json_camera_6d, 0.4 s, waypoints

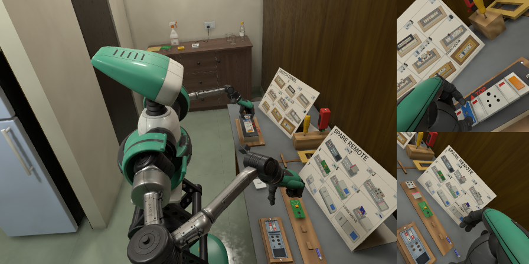R 266 201 863, 11 82 56, 90 -32 29, 66, tips 16 6 125, 23 87 126, 6 87 126, -10 40 66, -21 39 60. L 299 -87 1693, 11 82 56, -99 9 5, 11, tips 15 -29 123, 15 -68 125, 7 -44 71, -10 -41 63, -21 -39 57. Base. Camera 993, -10 -82 -56
{"right": {"position": [0.266, 0.201, 0.863], "rotation": [-0.413, -0.474, 0.778, 0.904, -0.317, 0.287], "gripper": 0.066, "thumb": [0.016, 0.006, 0.125], "index": [0.023, 0.087, 0.126], "middle": [0.006, 0.087, 0.126], "ring": [-0.010, 0.040, 0.066], "little": [-0.021, 0.039, 0.060]}, "left": {"position": [0.299, -0.087, 1.693], "rotation": [0.007, 0.562, -0.827, -0.994, 0.093, 0.055], "gripper": 0.011, "thumb": [0.015, -0.029, 0.123], "index": [0.015, -0.068, 0.125], "middle": [0.007, -0.044, 0.071], "ring": [-0.010, -0.041, 0.063], "little": [-0.021, -0.039, 0.057]}, "base": [0.000, 0.000, 0.000]}

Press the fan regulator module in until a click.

{"right": {"position": [0.265, 0.201, 0.863], "rotation": [-0.400, -0.473, 0.785, 0.909, -0.310, 0.277], "gripper": 0.066, "thumb": [0.016, 0.006, 0.125], "index": [0.023, 0.087, 0.126], "middle": [0.006, 0.087, 0.126], "ring": [-0.010, 0.040, 0.066], "little": [-0.021, 0.039, 0.060]}, "left": {"position": [0.298, -0.075, 1.701], "rotation": [0.008, 0.563, -0.826, -0.995, 0.090, 0.052], "gripper": 0.000, "thumb": [0.015, -0.035, 0.122], "index": [0.016, -0.058, 0.122], "middle": [0.007, -0.044, 0.068], "ring": [-0.010, -0.041, 0.061], "little": [-0.021, -0.040, 0.055]}, "base": [0.000, 0.001, 0.000]}
